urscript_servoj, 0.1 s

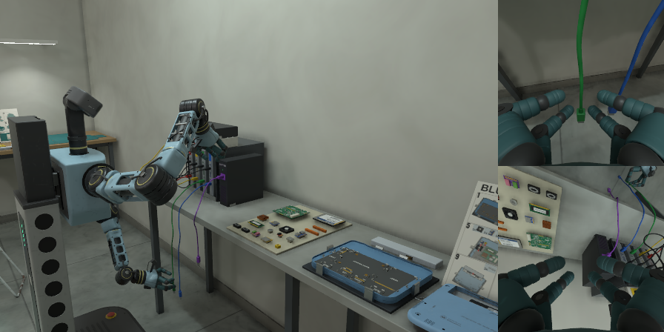R joints 136 80 -93 111 106 -96 -75, 434 -335 1015, 50 18 -85, -34 94 0, 36, tips 19 -26 111, 19 26 111, -19 18 131, -19 -18 131. L joints 28 2 -121 52 -47 -69 -134, 389 -15 393, 91 -23 -34, -25 -97 -1, 37, tips 19 27 111, 19 -26 111, -19 -19 131, -19 18 131. Torso joints 472. Base. Camera -317 -1495 1324, 60 77 -24, 79 -62 -1
servoj([2.3797, 1.4037, -1.6170, 1.9300, 1.8512, -1.6736, -1.3102]) # right
rq_move(172) # right
set_thumb([0.019, -0.026, 0.111]) # right
set_index([0.019, 0.026, 0.111]) # right
set_middle([-0.019, 0.018, 0.131]) # right
set_ring([-0.019, -0.018, 0.131]) # right
servoj([0.4923, 0.0283, -2.1194, 0.9045, -0.8159, -1.2126, -2.3425]) # left
rq_move(171) # left
set_thumb([0.019, 0.027, 0.111]) # left
set_index([0.019, -0.026, 0.111]) # left
set_middle([-0.019, -0.019, 0.131]) # left
set_ring([-0.019, 0.018, 0.131]) # left
set_torso([0.472])
set_base([0.000, 0.000, 0.0000])

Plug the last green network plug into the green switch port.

set_index([0.019, 0.027, 0.111]) # right
set_middle([-0.019, 0.018, 0.130]) # right
servoj([0.4963, 0.0272, -2.1173, 0.9022, -0.8135, -1.2068, -2.3433]) # left
rq_move(170) # left
set_index([0.019, -0.027, 0.111]) # left
set_middle([-0.019, -0.018, 0.131]) # left
set_base([0.000, 0.000, 0.0002])
